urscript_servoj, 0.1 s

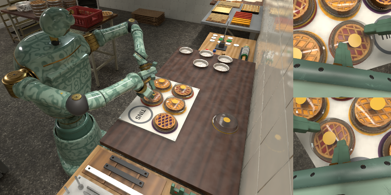R joints 98 -1 -92 73 -116 59 -5, 565 172 70, 25 54 -80, 91 -41 1, 0. L joints 123 65 -122 123 -130 53 31, 534 251 70, 54 -23 -81, -41 -91 -1, 0. Torso joints 247. Base. Camera 910 -584 790, -34 67 -66, 89 45 0
servoj([1.7081, -0.0141, -1.6057, 1.2670, -2.0173, 1.0337, -0.0948]) # right
rq_move(255) # right
servoj([2.1409, 1.1300, -2.1325, 2.1478, -2.2629, 0.9320, 0.5349]) # left
rq_move(255) # left
set_torso([0.247])
set_base([0.000, 0.000, 0.0000])

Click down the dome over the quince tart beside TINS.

servoj([1.7324, -0.0112, -1.5982, 1.2710, -1.9998, 1.0625, -0.1019]) # right
servoj([2.1586, 1.1218, -2.1221, 2.1419, -2.2238, 0.9554, 0.5090]) # left
set_base([0.000, 0.000, 0.0002])
